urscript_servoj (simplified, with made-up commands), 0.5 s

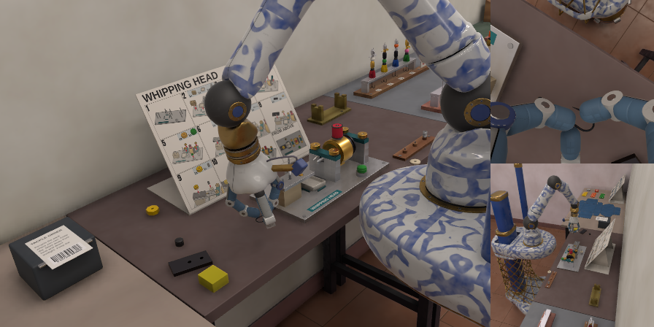R joints -31 29 25 116 -26 52 -17, 320 257 64, 1 -24 -97, 1 97 -24, 10, tips 0 -6 131, 15 7 132, -15 7 132. Torso joints 501. Base. Camera -265 811 581, 67 -59 -45, -69 -71 -9
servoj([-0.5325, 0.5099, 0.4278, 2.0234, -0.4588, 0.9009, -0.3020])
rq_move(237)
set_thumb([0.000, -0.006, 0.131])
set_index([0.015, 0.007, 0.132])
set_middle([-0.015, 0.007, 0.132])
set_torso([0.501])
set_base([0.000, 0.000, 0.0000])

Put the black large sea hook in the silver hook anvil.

servoj([-0.2659, 0.2850, 0.3819, 2.2982, -0.4458, 0.7816, -0.5728])
rq_move(255)
set_thumb([0.000, -0.007, 0.131])
set_index([0.011, 0.007, 0.130])
set_middle([-0.011, 0.007, 0.131])
set_base([0.000, 0.000, 0.0002])
